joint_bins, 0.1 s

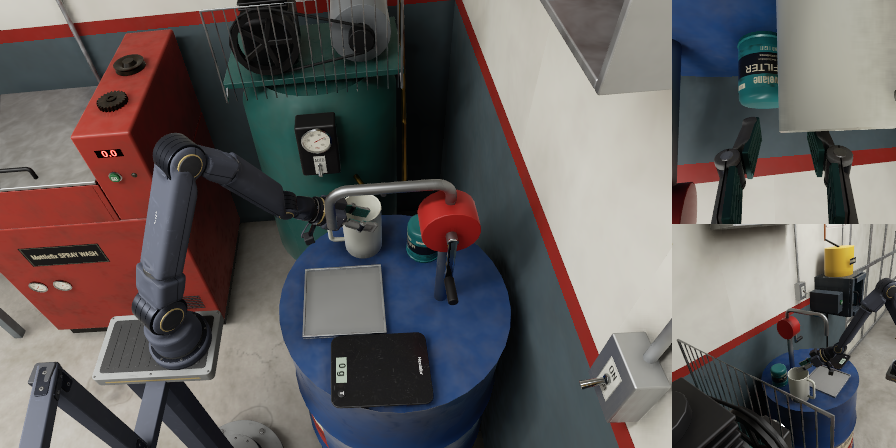R joints -48 25 -6 125 40 -28 -20, 532 284 155, 77 26 -58, -31 95 1, 40. Camera 535 -539 1073, -6 66 -75, 100 -1 -9

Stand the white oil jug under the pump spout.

129 133 129 125 126 127 130 85
